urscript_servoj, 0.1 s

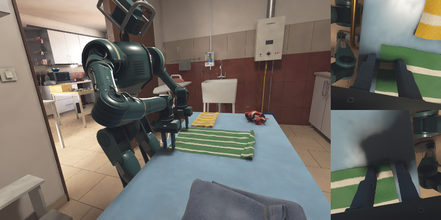R joints 56 42 -95 126 -129 83 -3, 286 -126 815, 3 1 -100, -100 0 -3, 31. L joints 23 36 -61 127 36 -102 159, 278 123 814, 3 0 -100, 100 -1 3, 31. Torso joints 434. Base. Camera 574 -763 1172, -40 88 -25, 91 40 -8
servoj([0.9792, 0.7360, -1.6628, 2.1980, -2.2451, 1.4407, -0.0468]) # right
rq_move(183) # right
servoj([0.3954, 0.6307, -1.0600, 2.2153, 0.6360, -1.7789, 2.7786]) # left
rq_move(183) # left
set_torso([0.434])
set_base([0.000, 0.000, 0.0000])

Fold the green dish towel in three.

servoj([0.9748, 0.7344, -1.6655, 2.1915, -2.2505, 1.4358, -0.0488]) # right
servoj([0.3921, 0.6308, -1.0624, 2.2084, 0.6312, -1.7713, 2.7753]) # left
